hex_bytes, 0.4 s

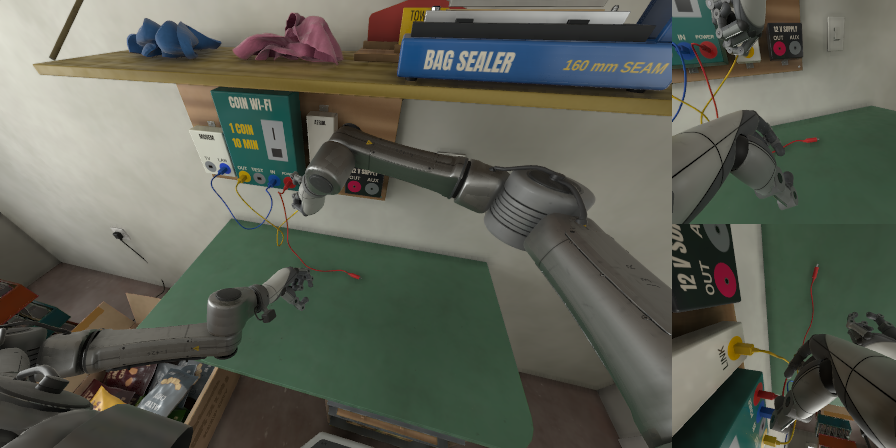R -109 372 556, -62 19 76, 16 98 -12, 17, tips 16 29 122, 17 76 123, 7 48 76, -11 44 68. L -75 602 370, 57 81 11, -22 28 -93, 14, tips 16 -29 122, 18 -72 123, 7 -47 80, -11 -43 71. Base. Head 13 42. Camera 672, 0 67 74, 100 0 0

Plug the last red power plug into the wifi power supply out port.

7ED86A4AF89D81DC8CDBA8008008008077DA80D8007FB80C8007FD80E8E43CFAAF528946806DB4800800800800800800800800800800800800800800800800800
